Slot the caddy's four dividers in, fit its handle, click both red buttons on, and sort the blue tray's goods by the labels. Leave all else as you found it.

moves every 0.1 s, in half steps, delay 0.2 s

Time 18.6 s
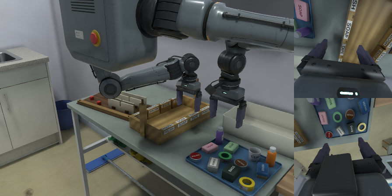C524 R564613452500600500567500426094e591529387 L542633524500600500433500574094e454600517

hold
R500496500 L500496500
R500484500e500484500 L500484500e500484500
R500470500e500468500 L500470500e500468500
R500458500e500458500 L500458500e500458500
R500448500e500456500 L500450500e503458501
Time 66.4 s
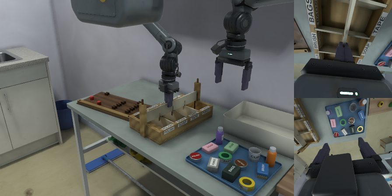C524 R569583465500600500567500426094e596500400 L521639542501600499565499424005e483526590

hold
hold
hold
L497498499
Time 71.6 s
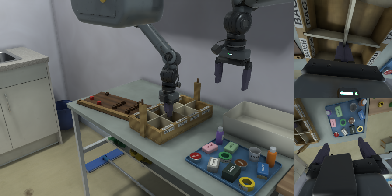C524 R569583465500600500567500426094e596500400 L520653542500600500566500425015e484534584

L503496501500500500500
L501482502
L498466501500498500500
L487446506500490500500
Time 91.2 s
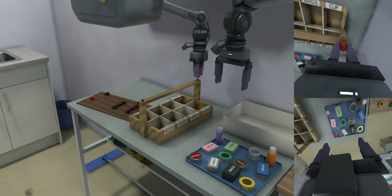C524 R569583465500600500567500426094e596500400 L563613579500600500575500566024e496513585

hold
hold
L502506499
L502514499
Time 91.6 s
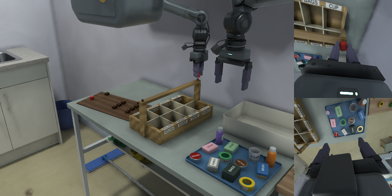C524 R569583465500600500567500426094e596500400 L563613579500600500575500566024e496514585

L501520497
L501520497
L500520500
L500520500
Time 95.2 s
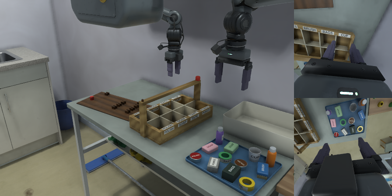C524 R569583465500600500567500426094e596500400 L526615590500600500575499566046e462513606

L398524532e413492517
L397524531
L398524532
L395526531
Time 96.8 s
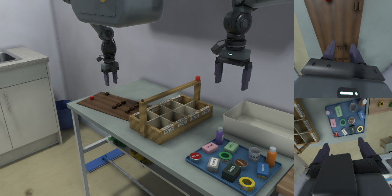C524 R569583465500600500567500426094e596500400 L435636617500600500575500566046e397504601

L401524529
L407520528
L429516522
L454510515
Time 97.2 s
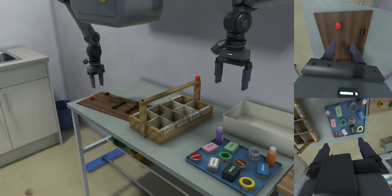C524 R569583465500600500567500426094e596500400 L413641624500600500575500566046e393503599

L481506507
hold
hold
hold
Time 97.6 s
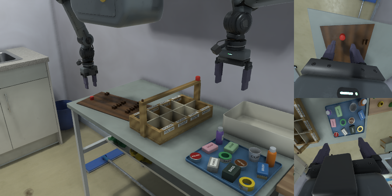C524 R569583465500600500567500426094e596500400 L407643626500600500575500566046e392504598

hold
hold
hold
L500512500500500500494
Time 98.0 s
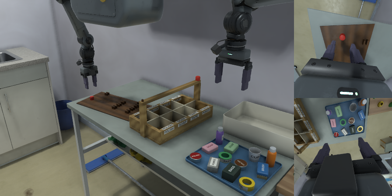C524 R569583465500600500567500426094e596500400 L407643625500600500575500566046e392504598

L498530501
L497552499
L497568499e547556511
L497566499501500502500
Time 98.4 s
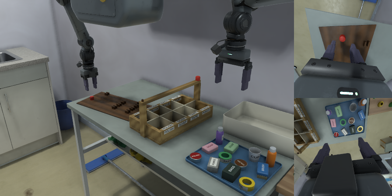C524 R569583465500600500567500426094e596500400 L407649626500600500575500566040e396509599

L500552500
L497532499
L498516501500500500500
L499506503
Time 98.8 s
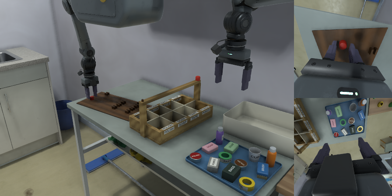C524 R569583465500600500567500426094e596500400 L406661625500600500575500566040e404519600

hold
hold
L500500500500500500460
L500500500
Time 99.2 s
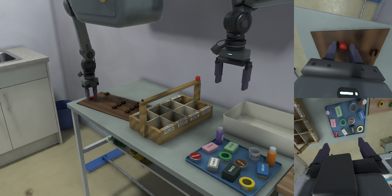C524 R569583465500600500567500426094e596500400 L406662626500600500575500566040e405520600

hold
hold
hold
hold
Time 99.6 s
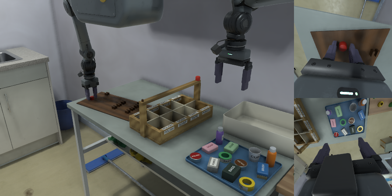C524 R569583465500600500567500426094e596500400 L406662626500600500575500566029e405520600

hold
hold
hold
hold
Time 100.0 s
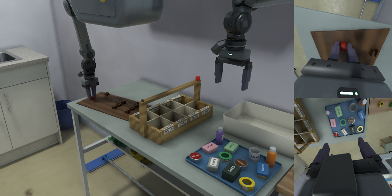C524 R569583465500600500567500426094e596500400 L406662626500600500575500566024e405520600

L500484500
L501466497
L507448488
L522440472
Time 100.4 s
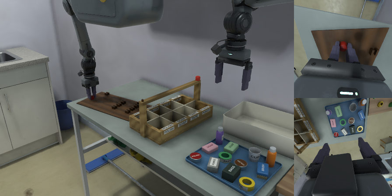C524 R569583465500600500567500426094e596500400 L406658625499600500575500566024e402517600

L540446448
L554456431
L559462419
L559464419
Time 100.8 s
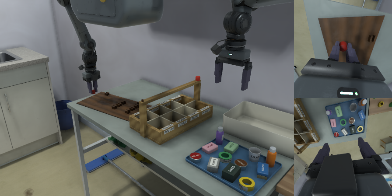C524 R569583465500600500567500426094e596500400 L414646615500600500575500566024e394506599

L559464419
L561462418
L560462421
L559464419
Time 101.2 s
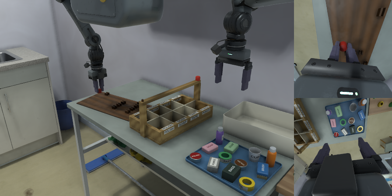C524 R569583465500600500567500426094e596500400 L427638597500600500575500566024e391502598

L559464419
L559464419e525508515
L559464419e533516518
L560462421e542524518
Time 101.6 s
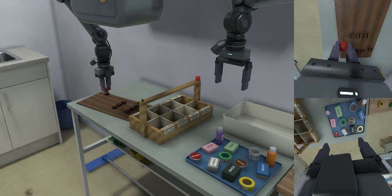C524 R569583465500600500567500426094e596500400 L440630579500600500575500566024e393503599

L559462419
L559462419
L559464419
L559464419
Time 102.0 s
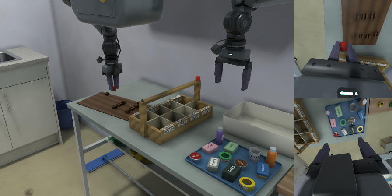C524 R569583465500600500567500426094e596500400 L454621562500600500575500566024e404510604

L562464420e634554517
L559464419e659554505
L561466418e685544488
L560468417e708518473
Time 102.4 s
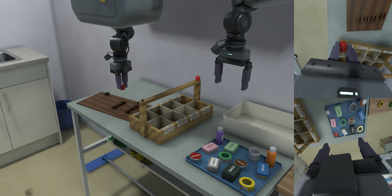C524 R569583465500600500567500426094e596500400 L467613544500600500576500565024e432521607

L562476416e716492452
L562486416e704474431
L559498415e675466416
L554508422e640462412
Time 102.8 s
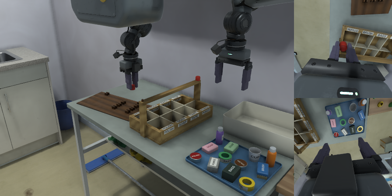C524 R569583465500600500567500426094e596500400 L481608526500600500576500565024e477521597

L536520450e583474437
L516528477e529496473
L504520494
hold
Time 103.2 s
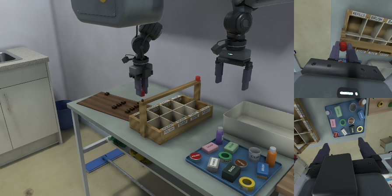C524 R569583465500600500567500426094e596500400 L489612515500600500575500566024e497516583

hold
hold
hold
hold
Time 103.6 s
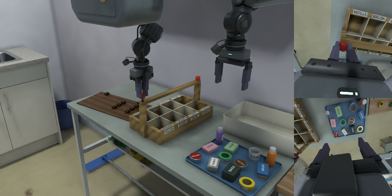C524 R569583465500600500567500426094e596500400 L489613514500600500575500566024e497517583

hold
L500506500
L499514503
L499518503
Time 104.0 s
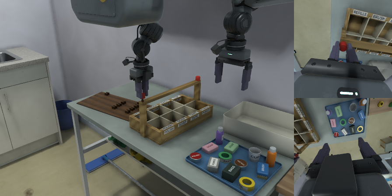C524 R569583465500600500567500426094e596500400 L489613514500600500575500566024e497517583

L500520500
L502520499
L500520500
L500522500
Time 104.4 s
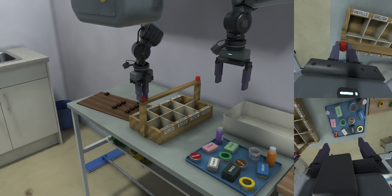C524 R569583465500600500567500426094e596500400 L489617515500600500575500566024e495520583

L500528500
L500528500
hold
hold
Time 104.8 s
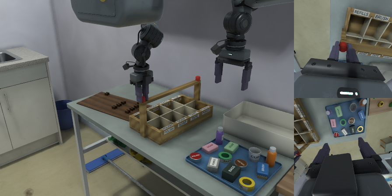C524 R569584465500600500567500426094e596500400 L489618514500600500575500566025e495521583

hold
L500512500
L500506500
L500500500
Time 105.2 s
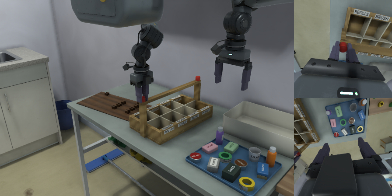C524 R569584465500600500567500426094e596500400 L489618514500600500575500566024e495521583

L500494500
L500492500
hold
hold
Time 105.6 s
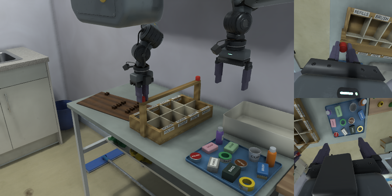C524 R569583465500600500567500426094e596500400 L489618515500600500575500566024e495520583

hold
L498498501
L498502501500500500510
hold
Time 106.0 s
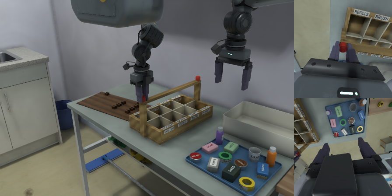C524 R569583465500600500567500426094e596500400 L489618515500600500575500566024e494520584

hold
hold
L500498500
L500486500
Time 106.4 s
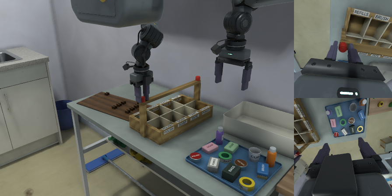C524 R569583465500600500567500426094e596500400 L489618515500600500575500566034e494520584

L501470502
L495450513e511460508
L487440528
L474460558
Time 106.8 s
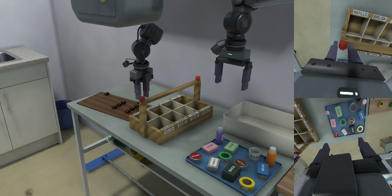C524 R569583465500600500567500426094e596500400 L488611516500600500575500566034e496516585

L464486583
L458498595e376480589
L458500595e348486585
L457500593
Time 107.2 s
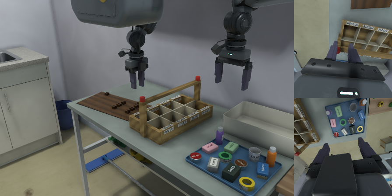C524 R569583465500600500567500426094e596500400 L482606532500600500575500566034e479508600

L458500595
L460500594e318480532
L458500595e309492508
L457500593e329490488
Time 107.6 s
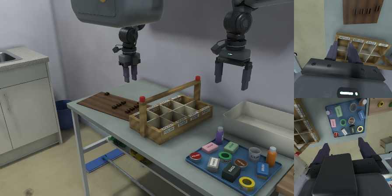C524 R569583465500600500567500426094e596500400 L473606552500600499575500566034e442503612

L464500588e361486477
L471500565e408484479
L481500540
L493500519
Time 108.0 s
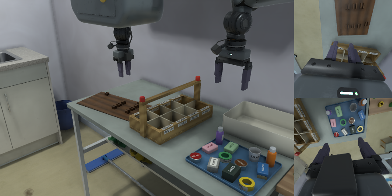C524 R569583465500600500567500426094e596500400 L464606570500600499575501566034e411500608

L499500507
hold
hold
B500500501
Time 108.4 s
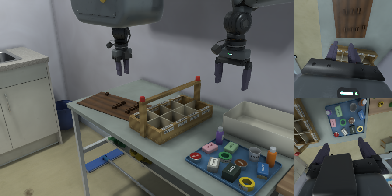C524 R569583465500600500567500426094e596500400 L463606573500600500575501566034e409499607

B502505510
B505513525
B508522542
B510529555
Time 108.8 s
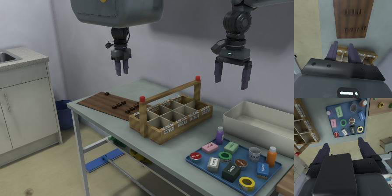C524 R569583470500600500569500428094e598500406 L459606574500600500573501568034e404499608

B511533562
B511533563
B510530558
B508525548
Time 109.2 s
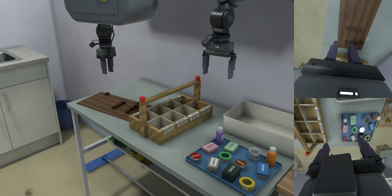C524 R562583501500600500581500442094e602500443 L435606584500600500560500580034e375499606

B505517533
B502507515
hold
hold
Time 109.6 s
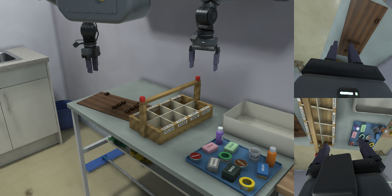C524 R555584518500600500587500451094e601500465 L420606587500600500551500586034e358499602

hold
L498500501
hold
hold
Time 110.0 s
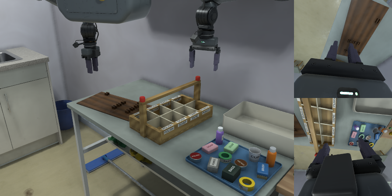C524 R556583517500600500587500450094e602500464 L421606587500600500551500586034e359499603

hold
R505510496502488499460
R511520490503472501460e496490478
R517534485504454500460e494490463
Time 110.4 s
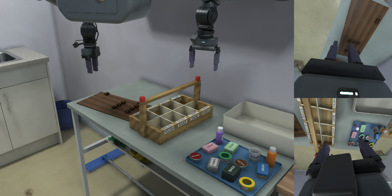C524 R556584517500600500589500454094e601500463 L421606587500600500551500586034e359499603

R523544483506440499460e491492453
R524550480507434501460e487496444
R526548479507432501468e485496445
R525548477507430501500e484496452
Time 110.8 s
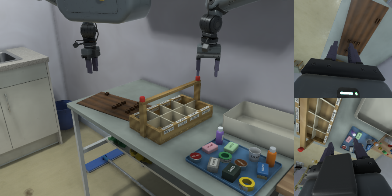C524 R560593513499600504600502493054e600498454 L421606587500600500551501586034e359499603

R523548478507430501500
R524550480505432502500
R523550478505432502500
R523548478506430504500
